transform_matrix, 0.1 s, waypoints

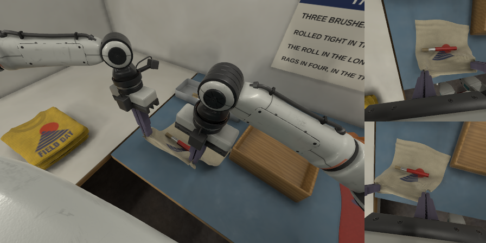R 370 101 108, 2 12 -99, -14 -98 -13, 2. L 393 278 108, -2 -12 -99, -14 -98 12, 2. Base. Head 25 48. Camera 141 33 523, 61 28 -74, 42 -91 0
right matrix: 0.990 -0.139 0.018 0.370 -0.140 -0.982 0.124 0.101 0.001 -0.125 -0.992 0.108; gripper: 0.002
left matrix: 0.990 -0.140 -0.019 0.393 -0.142 -0.983 -0.117 0.278 -0.002 0.118 -0.993 0.108; gripper: 0.002
base: 0.000 0.000 0.000
head: 0.438 0.838

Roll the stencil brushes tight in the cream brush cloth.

right matrix: 0.990 -0.139 0.019 0.379 -0.140 -0.985 0.104 0.100 0.004 -0.106 -0.994 0.115; gripper: 0.004
left matrix: 0.990 -0.142 -0.020 0.402 -0.143 -0.984 -0.108 0.277 -0.004 0.110 -0.994 0.115; gripper: 0.004
head: 0.441 0.837
